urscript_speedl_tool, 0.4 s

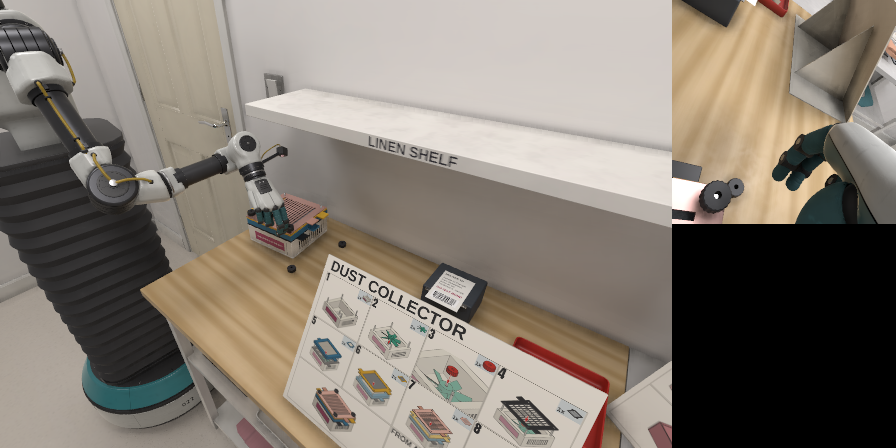R -171 510 762, 0 100 -1, 58 -1 -81, 39, tips 15 20 124, 24 74 125, 6 74 125, -10 41 66, -21 39 59. Base. Camera 647, -1 55 83, 100 1 0

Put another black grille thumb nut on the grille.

speedl(in_tool([-0.035, 0.062, 0.087, 0.01, 0.00, -0.72]), a=5)
rq_move(151)
set_thumb([0.000, 0.000, 0.000])
set_index([0.000, 0.000, 0.000])
set_middle([0.000, 0.000, 0.000])
set_ring([0.000, 0.000, 0.000])
set_little([0.000, 0.000, 0.000])
set_base([0.000, 0.000, 0.000])
